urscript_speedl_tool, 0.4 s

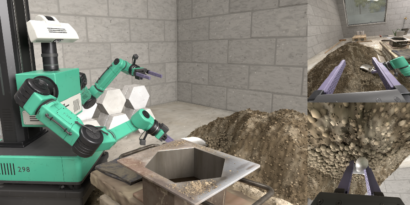R 99 458 1160, 71 67 21, -19 -11 98, 28. L -1 160 1418, 72 17 -68, -69 0 -73, 80. Camera 633, -1 21 98, 100 3 0

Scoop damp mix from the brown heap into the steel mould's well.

speedl(in_tool([-0.001, -0.001, 0.001, 0.03, -0.58, -0.04]), a=5) # right
rq_move(166) # right
speedl(in_tool([0.000, 0.000, 0.000, 0.00, 0.00, 0.00]), a=5) # left
rq_move(0) # left
